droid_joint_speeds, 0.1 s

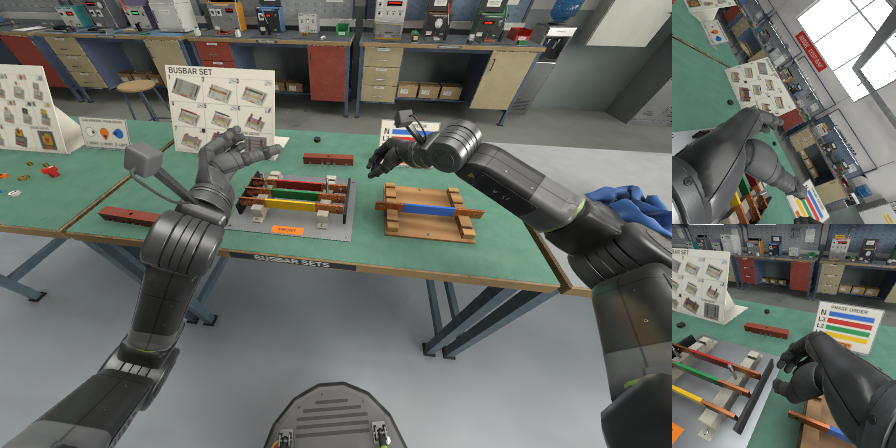R joints 76 45 -63 98 -122 55 -109, 618 -135 139, 17 57 -80, 98 -15 10, 16, tips 15 31 124, 21 62 125, 4 63 125, -13 63 122, -27 65 109. L joints 37 21 -25 137 -8 -73 128, 515 117 279, 74 -67 8, -67 -74 6, 96, tips 15 12 123, 21 -106 124, 4 -106 125, -13 -107 122, -28 -104 102. Torso joints 242. Base. Camera 119 -6 479, 67 -5 -74, -6 -100 0

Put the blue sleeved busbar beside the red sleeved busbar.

[-0.19, 0.65, 0.15, 0.21, 0.45, -0.27, -0.34, 0.83, 0.000, 0.000, 0.000, 0.000, 0.000, 0.000, 0.000, 0.000, 0.000, 0.000, 0.000, 0.000, 0.000, 0.000, 0.000, 0.00, 0.00, 0.00, 0.00, 0.00, 0.00, 0.00, 0.00, 0.000, 0.000, 0.000, 0.000, 0.000, 0.000, 0.000, 0.000, 0.000, 0.000, 0.000, 0.000, 0.000, 0.000, 0.000, 0.000, 0.000, 0.000, 0.00]
